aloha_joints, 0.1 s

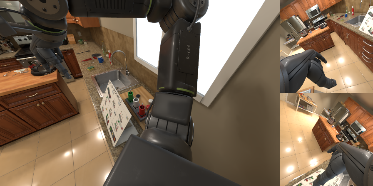R joints -9 132 43 117 111 -68 54, 432 -202 1473, 1 1 -100, 100 0 1, 60, tips 13 -11 103, 13 88 104, 5 37 62, -9 33 58, -18 33 51. L joints -19 79 30 117 97 -66 7, 426 348 1253, -9 -24 -97, -94 34 0, 37, tips 12 -5 104, 13 -73 106, 5 -37 62, -9 -34 55, -18 -33 50. Torso joints 941. Base. Head -65 42. Camera 88 -74 1619, 31 -68 -66, -91 -42 0
[-0.336, 1.386, 0.526, 2.049, 1.693, -1.153, 0.114, 0.46, 0.012, -0.005, 0.104, 0.013, -0.073, 0.106, 0.005, -0.037, 0.062, -0.009, -0.034, 0.055, -0.018, -0.033, 0.050, -0.156, 2.312, 0.752, 2.050, 1.942, -1.178, 0.947, 0.75, 0.013, -0.011, 0.103, 0.013, 0.088, 0.104, 0.005, 0.037, 0.062, -0.009, 0.033, 0.058, -0.018, 0.033, 0.051, 0.941, 0.000, 0.000, 0.000, -1.134, 0.727]

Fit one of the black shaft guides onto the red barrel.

[-0.336, 1.390, 0.523, 2.050, 1.694, -1.150, 0.116, 0.46, 0.012, -0.005, 0.104, 0.013, -0.073, 0.106, 0.005, -0.036, 0.062, -0.009, -0.034, 0.056, -0.018, -0.033, 0.050, -0.190, 2.196, 0.735, 2.000, 1.845, -1.139, 0.936, 0.74, 0.013, -0.010, 0.103, 0.013, 0.089, 0.104, 0.005, 0.036, 0.063, -0.009, 0.033, 0.056, -0.018, 0.033, 0.051, 0.941, 0.000, 0.000, 0.001, -1.134, 0.727]
